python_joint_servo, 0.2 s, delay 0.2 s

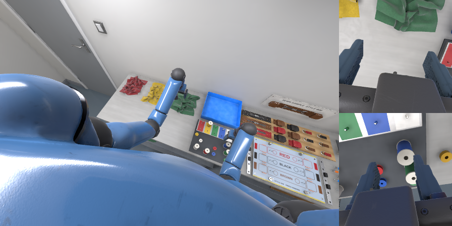R joints 12 3 96 0 -99 -12, 446 -296 937, 0 0 -100, 0 -100 0, 54. L joints -8 22 96 -2 -107 8, 587 148 1085, 20 0 -98, 0 -100 0, 94. Torso joints 845. Base. Camera 90 23 1752, 44 17 -88, 36 -93 0
right.servo_j([0.216, 0.050, 1.673, 0.000, -1.725, -0.216])
right.gripper.move(0.054)
left.servo_j([-0.144, 0.384, 1.679, -0.029, -1.866, 0.134])
left.gripper.move(0.094)
torso.move(0.845)
base.move(0.000, 0.000, 0.000)

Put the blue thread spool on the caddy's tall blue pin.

right.servo_j([0.263, 0.024, 1.647, -0.008, -1.668, -0.264])
right.gripper.move(0.057)
